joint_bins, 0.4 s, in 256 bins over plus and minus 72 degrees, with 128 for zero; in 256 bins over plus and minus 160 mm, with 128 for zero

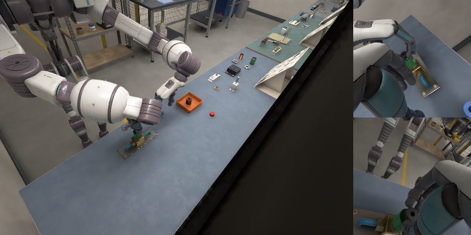R joints 99 3 -91 44 115 -106 -125, 751 65 127, 0 0 -100, -98 20 1, 24, tips 22 36 153, 33 81 154, 9 80 154. L joints 72 41 -41 82 92 -90 -61, 747 244 165, 1 0 -100, 0 100 0, 52, tips 21 -22 153, 30 -94 155, 6 -94 155. Torso joints 518. Camera 1213 -183 804, -43 50 -75, 68 73 9

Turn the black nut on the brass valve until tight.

126 134 131 135 132 140 149 48 128 126 128 128 126 128 128 129 128 128 128 128 128 128 128 128 112 128 128 128 128 128 128 128 128 128 129
